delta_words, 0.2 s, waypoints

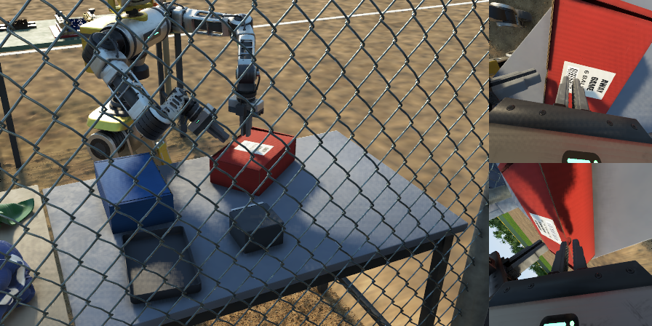R -67 819 1709, 76 63 -13, -57 75 32, 10. L 8 789 1686, 0 100 0, 88 0 -48, 8. Base. Camera 926, 0 47 88, 100 0 0

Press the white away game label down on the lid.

R left 8 up 31 near 10 tipaway 5 tipleft 9 open 14 L right 27 up 38 away 32 tipaway 0 open 15 B500500500
